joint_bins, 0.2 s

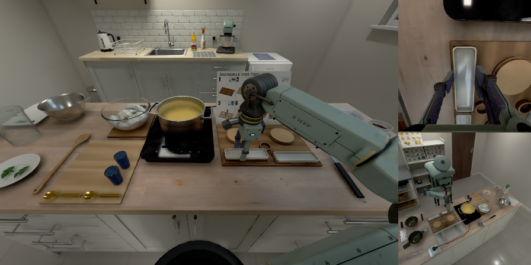R joints 83 105 -74 116 -70 97 -54, 613 -159 54, 3 -1 -100, 100 0 3, 44. Torso joints 618. Base. Head 0 40. Camera 241 0 457, 76 0 -64, 0 -100 0

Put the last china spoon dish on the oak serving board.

130 127 126 132 123 124 129 74 128 128 128 128 128 128
